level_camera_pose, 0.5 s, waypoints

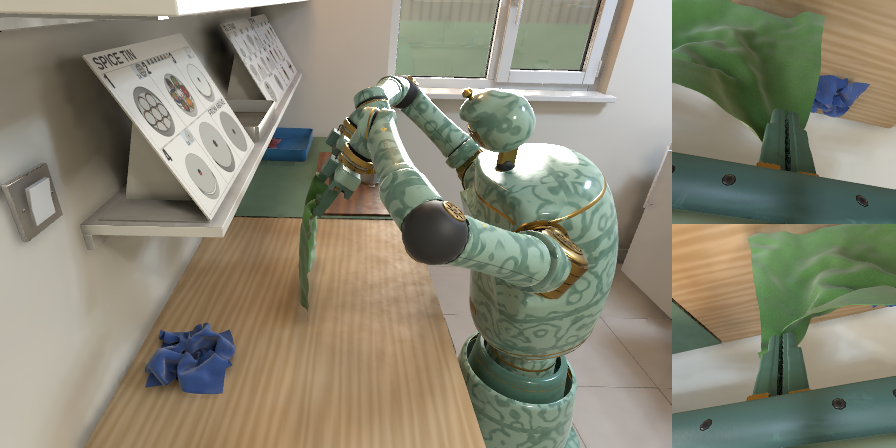R -23 398 1003, -53 85 1, -2 0 -100, 2. L -27 399 811, -53 85 3, -3 2 -100, 2. Base. Camera 676, 1 47 88, 100 -2 0
R494599501447585501498500400002 L493600453447585503497502400002 B500500500

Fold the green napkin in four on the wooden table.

R494600501447585501498500400003 L493600453447585503497502400003
